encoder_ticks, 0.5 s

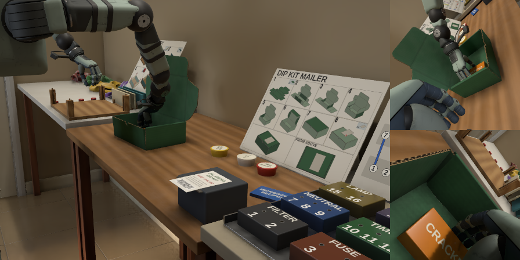R joints 98 1 22 77 -17 -21 -85, 482 11 821, 1 0 -100, -5 100 0, 60, tips 13 2 104, 18 75 105, 3 75 105, -10 75 102. L joints 53 97 118 135 37 -9 -104, 356 258 981, 8 -11 -99, -57 81 -13, 20, tips 13 -23 104, 17 -55 105, 3 -56 106, -11 -56 102. Torso joints 785. Base. Camera -124 -1331 1198, 51 83 -25, 85 -52 0
3164,2058,2293,2923,1857,1811,1085,60,13,2,104,18,75,105,3,75,105,-10,75,102,2646,3152,3391,3581,2473,1951,863,20,13,-23,104,17,-55,105,3,-56,106,-11,-56,102,785,0,0,2048

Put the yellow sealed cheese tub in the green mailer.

3277,2076,2301,3016,1861,1800,1115,61,13,3,104,18,76,105,3,76,105,-10,77,102,2646,3153,3391,3582,2472,1951,863,20,13,-23,105,17,-55,105,3,-56,106,-11,-56,102,785,0,0,2048
